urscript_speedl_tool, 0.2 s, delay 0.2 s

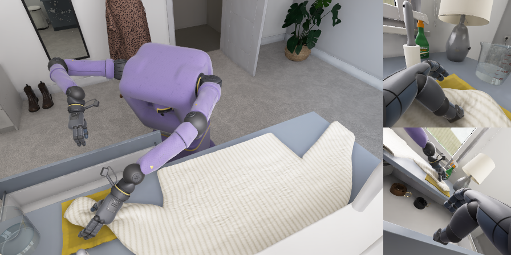R -480 702 712, 5 94 -33, 14 -34 -93, 55, tips 17 5 106, 26 75 107, 7 75 107. L -348 726 362, -75 66 -8, -2 10 99, 76, tips 19 2 104, 26 -89 106, 7 -89 106. Camera 963, -2 67 74, 100 3 0

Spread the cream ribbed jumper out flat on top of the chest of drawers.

speedl(in_tool([0.000, 0.000, 0.000, 0.00, 0.00, 0.00]), a=5) # right
rq_move(84) # right
set_thumb([0.000, 0.000, 0.000]) # right
set_index([0.000, 0.000, 0.000]) # right
set_middle([0.000, 0.000, 0.000]) # right
speedl(in_tool([0.094, 0.027, -0.111, 0.00, 0.00, 0.00]), a=5) # left
rq_move(10) # left
set_thumb([0.000, 0.000, 0.000]) # left
set_index([0.000, 0.000, 0.000]) # left
set_middle([0.000, 0.000, 0.000]) # left
